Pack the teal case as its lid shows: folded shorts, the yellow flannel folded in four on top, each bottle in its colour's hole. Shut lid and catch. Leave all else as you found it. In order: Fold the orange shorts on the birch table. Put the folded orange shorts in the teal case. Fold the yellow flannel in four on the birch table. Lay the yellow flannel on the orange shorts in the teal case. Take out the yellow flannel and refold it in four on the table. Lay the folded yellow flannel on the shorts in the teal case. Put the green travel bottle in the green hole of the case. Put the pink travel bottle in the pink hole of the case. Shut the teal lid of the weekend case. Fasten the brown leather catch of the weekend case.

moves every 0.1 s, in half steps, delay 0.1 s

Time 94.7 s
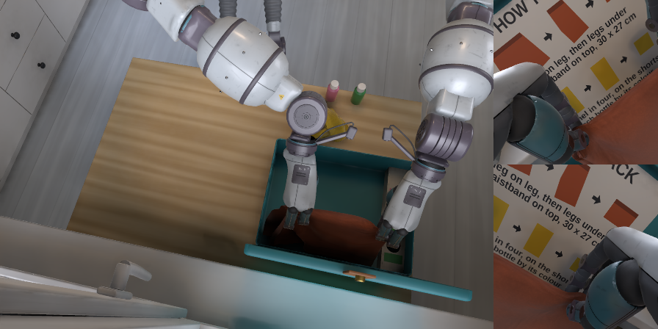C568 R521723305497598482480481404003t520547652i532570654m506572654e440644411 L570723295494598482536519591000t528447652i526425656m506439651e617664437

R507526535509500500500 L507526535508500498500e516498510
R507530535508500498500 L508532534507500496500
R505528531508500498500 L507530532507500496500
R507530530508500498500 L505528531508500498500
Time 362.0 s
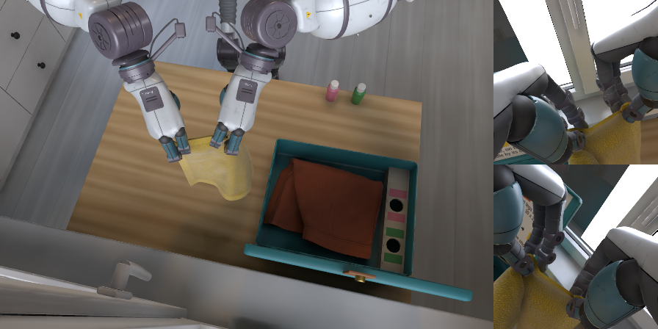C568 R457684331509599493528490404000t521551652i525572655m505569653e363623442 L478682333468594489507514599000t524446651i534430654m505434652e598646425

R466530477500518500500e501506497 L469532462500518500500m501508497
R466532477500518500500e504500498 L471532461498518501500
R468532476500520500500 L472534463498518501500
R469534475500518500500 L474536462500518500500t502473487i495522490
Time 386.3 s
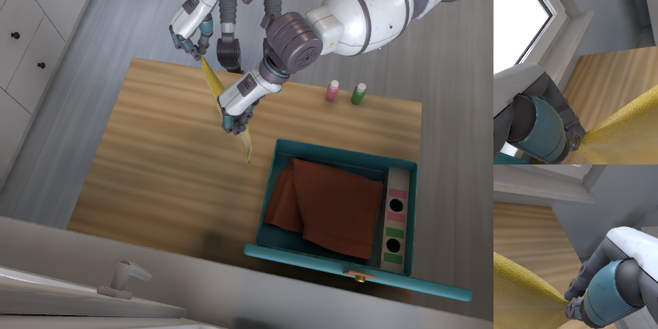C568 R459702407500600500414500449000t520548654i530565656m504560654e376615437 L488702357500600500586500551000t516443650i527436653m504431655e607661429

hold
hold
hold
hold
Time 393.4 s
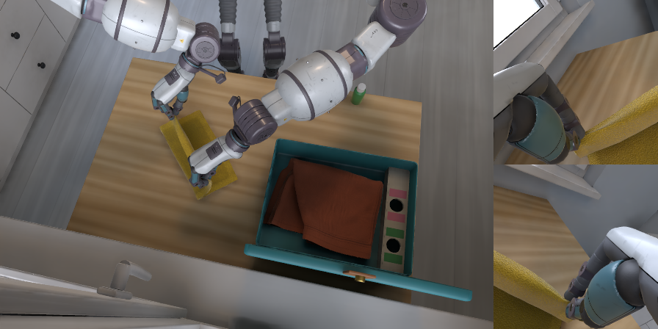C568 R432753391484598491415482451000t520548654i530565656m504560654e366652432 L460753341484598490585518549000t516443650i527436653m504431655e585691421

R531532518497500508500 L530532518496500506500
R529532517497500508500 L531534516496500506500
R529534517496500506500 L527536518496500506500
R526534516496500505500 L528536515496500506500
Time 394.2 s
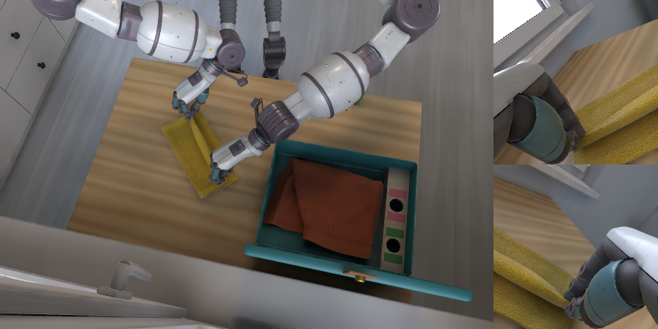C568 R443765397476596487417473452000t520548654i530565656m504560654e382662422 L471765347476596486583528548000t516443650i527436653m504431655e597700430

L500500500
L500500500
hold
R504504503 L499504498
R509506504 L496506497
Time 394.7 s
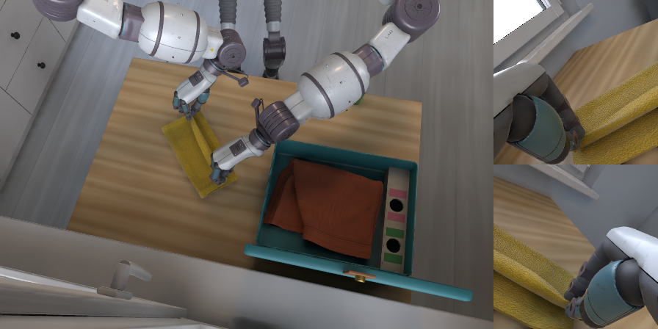C568 R443766398476596486417472452000t520548654i530565656m504560654e383663421 L471765347476596486583528548000t516443650i527436653m504431655e598700430

R513510507501500497500 L494508496503500496500
R513510507502498495500t506538483e504502498 L493508495504500494500
R505506506504498494500t505529488i499480491m503495496 L494504496504500494500t508483493i502514494m502510495
R501500502504500494500t503516495i500490496m502499499 L496502497504500494500t506498499i502505498m502505497
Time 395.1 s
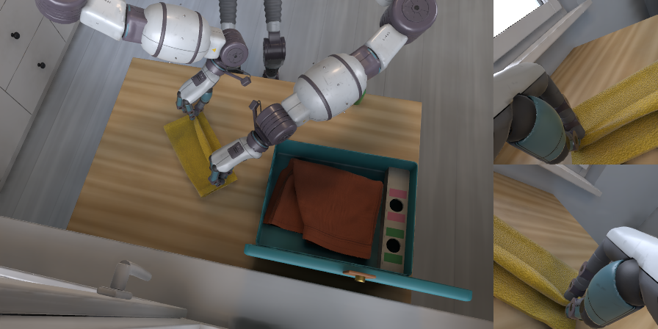C568 R445768399478597487417475451000t520548654i530565656m504560654e384664421 L470767346478597488584525549000t516443650i527436653m504431655e596700429

R498498501505500493500t502502499i501504500m501507501 L499500498504500494500t505512503i502493501m502497499
R500500500504500494500t501502500i501498499m501504501 L499502498504500494500t505510503i501495501m502501499
R497500499504500494500t501499500i500500498m501507501 L500502500504500494500t505514504i501490502m501498499
R499500498504500494500t501501499i499497497m501503500 L500500500504500494500t503510502i502493501m500499500
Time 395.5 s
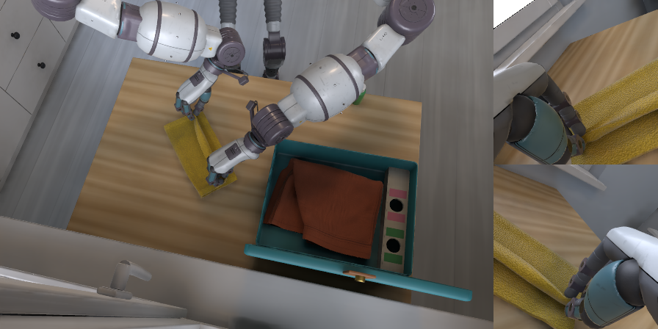C568 R445768399482598489416479451000t521549654i531569656m505565654e381663422 L469767346482598490585521549000t520451652i529432654m506429654e594699427

R497500499504500494500t501497499i499501497m501507500 L497498499504500494500t501508501i502490501m500495500
R498500501504500494500t501500499i499499498m500501500 L497500499503500492500t499500500i501495500m500499500
R498500501504500491500t501497499i500503499m500503500 L497500499504500491500t499501499i500494500m500496500
R499498498504500491500t500496500i500504500 L497498499505500493500t499499499i499501499m500498500
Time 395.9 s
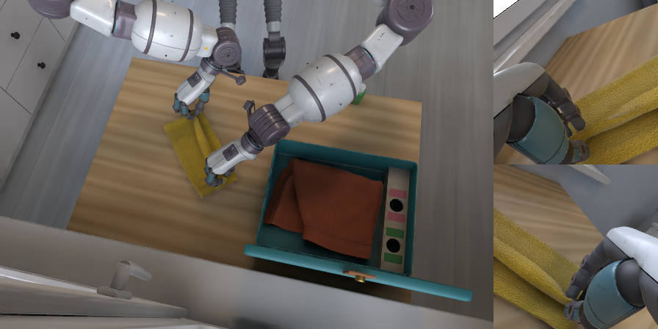C568 R445768399487599492415485450003t522546653i529569653m506571655e378663424 L469767346487599492586515549015t522460654i531423655m506426654e592697426

R499498498504500494500t500492500i500508500m500505500 L499498498504500494500t500504500i499498500m500495500
R499500498504500494500t500496500i500504501m500503500 L499500498504500494500t500502500i499501500m500498500
R499500498504500494500t500495500i500505501m500505500 L499500498504500494500t500505500i500497500m500495500
R497500499504500494500t500498500i500502501 L497498499505500493500t500502500i500499500m500498500
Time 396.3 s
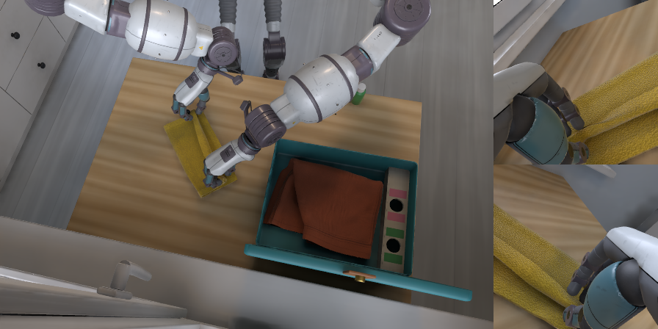C568 R445768399492600495414491450015t522540653i530576654m506575655e375663426 L469767346492600495586509550019t521462653i530422655m506422654e589695424

R497498499504500494500t500495501i500505501m500506500 L498500501504500494500t500505500i500496500m500495500
R498498501502500495500t500492501i500507501m500508500 L500500500502500495500t500507500i500494500m500494500
Rt500490500i500510500m500510500 Lt500510500i500491500m500491500
Rt500490500i500510500m500510500 Lt500508500i500492500m500492500
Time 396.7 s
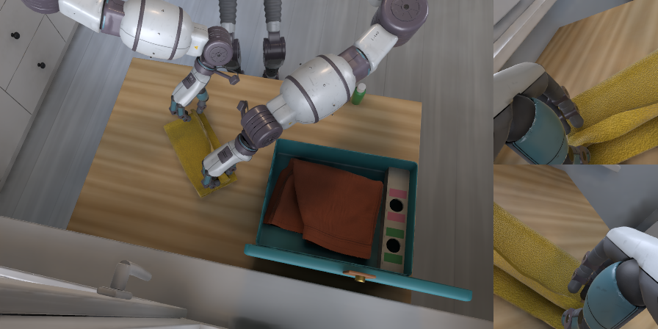C568 R445767399496600497414495450028t521534654i530582655m506582655e372662428 L469767346496600498587505550031t521468653i530417655m506416654e587694423

hold
Ri500503500
hold
R502500499502500499500 L500498500t500501500i500499500
R511500503t500498500i500502500m500501500e512496494 L507498505t500502500i500498500m500498500
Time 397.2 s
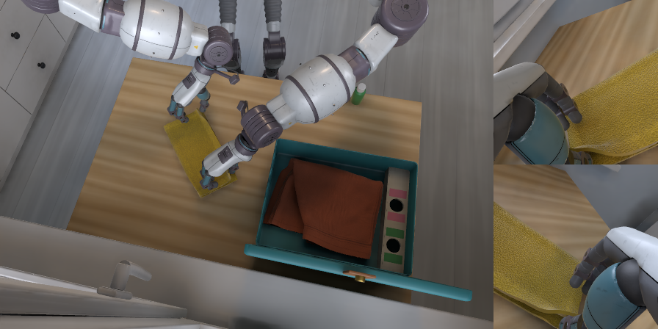C568 R445767399496600497414495450044t521526653i530590655m506590655e372662428 L469767346496600498587505550043t521474653i530410655m506410654e587694423

R521496510502500499500t500499500i500501500 L518494509502500499500t500501500i500499500m500499500
R526486516502498499500t500496500i500504500m500504500 L529486517t500504500i500496500m500496500
R526474520502494499500t500499500i500501500m500501500 L532474524502498499500t500502500i500499500m500499500
R521456519502486499500t500496500i500504500m500504500 L531456529t500505500i500496500m500496500
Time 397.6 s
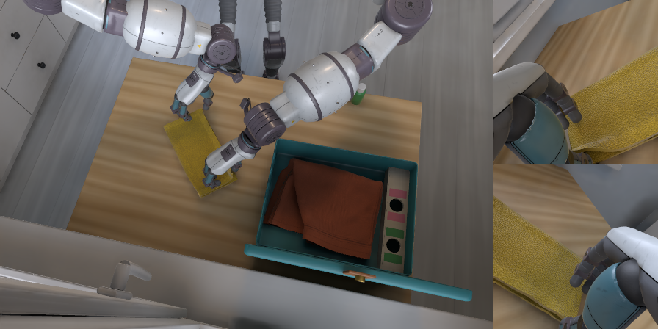C568 R448767400496600498414496450046t521525653i530591655m506591655e374662426 L472766347497600498587504550046t521475653i530409655m506408654e590692424

R513444516502480499500t500499500i500501500m500501500e488458508 L525444532500496500500t500501500i500499500m500499500e541464510
R502452508498472496500t500496500i500504500m500504500e474458520 L515452533501492502500t500504500i500496500m500496500
R492470502495468496500t500499500i500501500m500501500e463466528 L506468533503486501500t500501500i500499500m500499500
R480484497495464496500t500496500i500504500m500503500 L499482530503480501500t500504500i500496500m500496500
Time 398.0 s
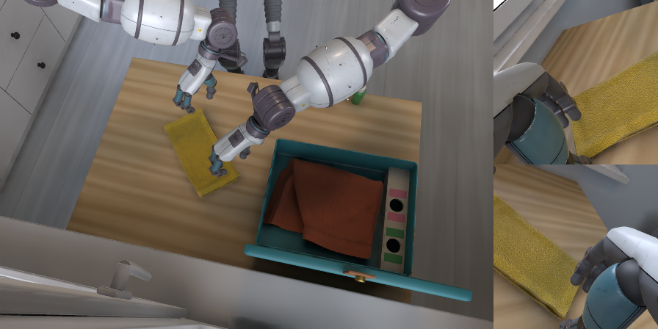C568 R452757404498600498421497438052t521522653i530594655m506595655e372655428 L478756354496600498585504553053t521479653i530405655m506405655e599687427

R476486492495464496500t500499500i500501500m500501500 L493484530503480501500t501501500i500499500m500499500
R470488490497462495500t500496500i500504500m500504500 L490486530503480501500t501504500i500497500m500497500
R468490490496464493500t500499500i500501500m500501500e423502569 L489486531503480501500t500501500i500499500m500499500
R466492491495464494500t500497500i500503500m500503500e415524580 L487492531503480501500t500503500i500498500m500498500
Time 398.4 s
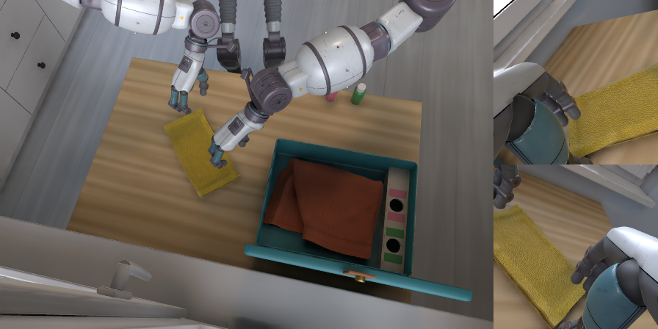C568 R448754402502600495440497420058t521519653i530597655m506597655e360651437 L477752360496600499577504564059t521481653i530402655m506402655e602686428

R465494489495464494500e414534587 L485494532501480502500
R467496488495462494500 L482496531501480502500
R469498487495462494500 L483500533503480501500i500499500
R474496484495464494500e436514582 L483496533502478499500
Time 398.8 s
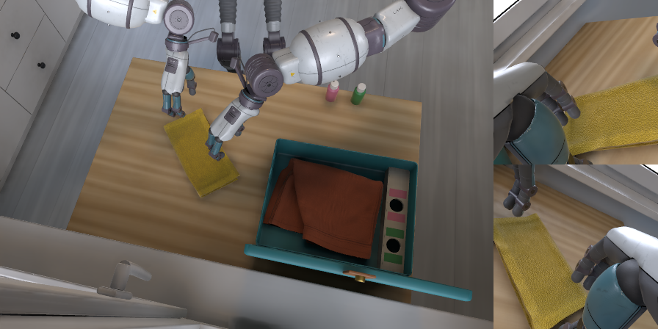C568 R441753400507600494462497407063t521517653i530600655m506600655e344655453 L474751367495600499566504575063t521484653i530401655m506400655e602687429

R474500484496464493500e442528584 L484500535500474500500e488514495
R474502484498464492500 L482504536501470502500e484514495
R474498480499464489500 L479496533499468503500
R477504481499464489500 L480506540501468502500
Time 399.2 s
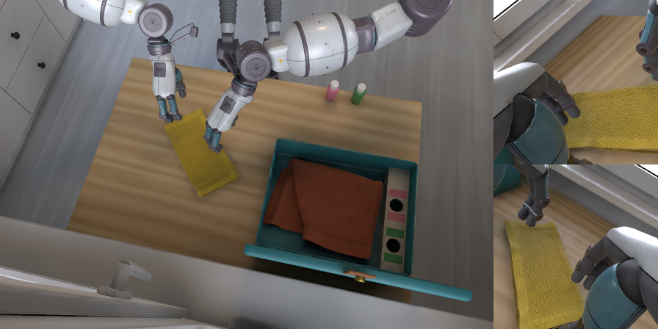C568 R436752397512599494487495401063t521517653i530600655m506600655e332658469 L471750373494600499551504586063t521484653i530400655m506400655e600690428

R478504480499464489500e471514558 L479504538500468500500
R478502480499464489500e475512551 L476502537500468500500
R478504480499464489500e483508538 L473504539500470500500
R481502481499464489500e489500526 L474504536498470501500
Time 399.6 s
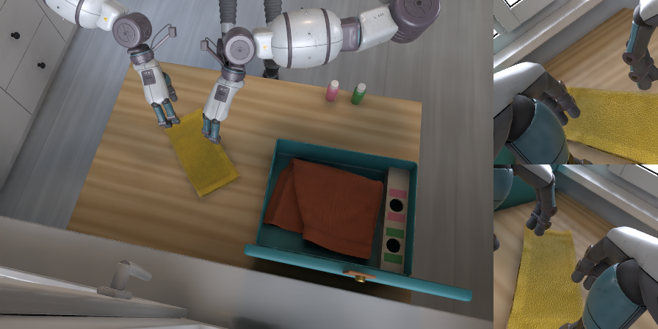C568 R433753394519598497510495401063t521517653i530600655m506600655e327660480 L467751380493600497533505594064t521484653i530400655m506400655e594696426

R484504481499464489500e493504517 L472506537498468501500
R487506484500466491500e498504505 L471508535501466502500
R490506485500468491500e501500497 L468506534500466500500
R495512487498470492500e505504488 L465514533500466500500
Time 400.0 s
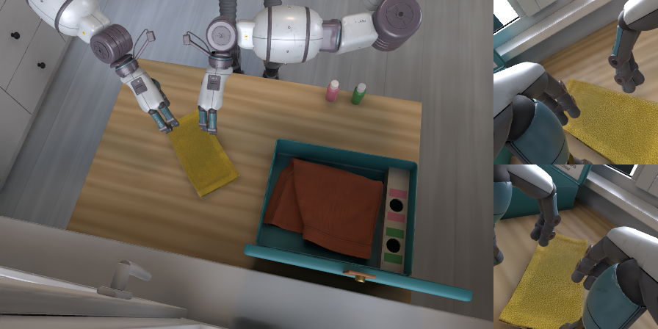C568 R429753390526597503537493407063t521517653i530600655m506600655e325660483 L461752388492600495508506600064t521484653i530400655m506400655e584701424

R498520487499472494500e506518486 L463524533499466498500
R502530490500474496500e508522480 L462536531499464498500
R503532489500476496500e510524477 L460538527499464498500
R504530491498480496500e510518477 L465538525499470498500
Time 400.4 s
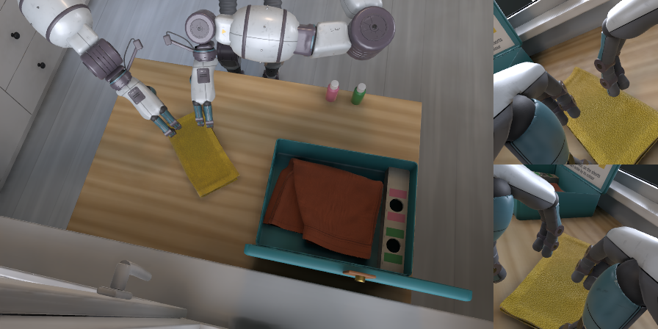C568 R429757388529595508554491417063t521517653i530600655m506600655e326662480 L454755394493599492483506598064t521484653i530400655m506400655e569709422

R506522495498486496500e508520485 L475526517499478498500
R504512498499492498500e504510491 L488516511499488498500
Re503506496
hold
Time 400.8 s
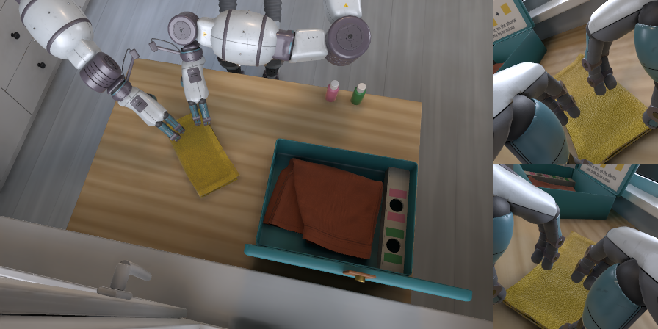C568 R430762387530595511563489423063t521517653i530600655m506600655e328666477 L449761398495599491467507594064t521484653i530400655m506400655e557715423

hold
R498508501 L500506500
R498512501 L502512499
R496518502502500499500 L504518498
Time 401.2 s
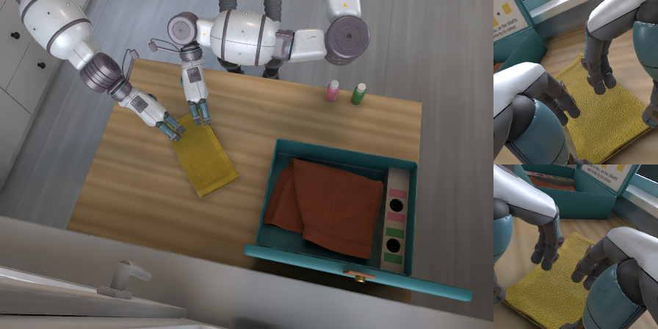C568 R430762387530595511563489423063t521517653i530600655m506600655e328666477 L449762398495599491466507594064t521484653i530400655m506400655e557715423

R496520502 L504522498
R494524501501500497500 L504524500499502503500
R494524501501500497500 L504524500
R494520501 L504520500
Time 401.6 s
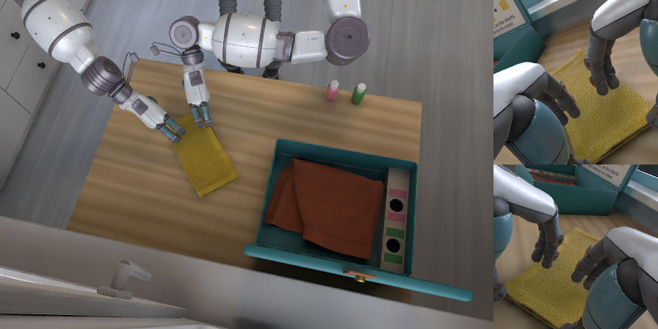C568 R429766387531594512563489423063t521517653i530600655m506600655e328669477 L449766398495599491467507594064t521484653i530400655m506400655e558717424

R496514502 L502514499
L502508499
R500502500 Le503494496
hold
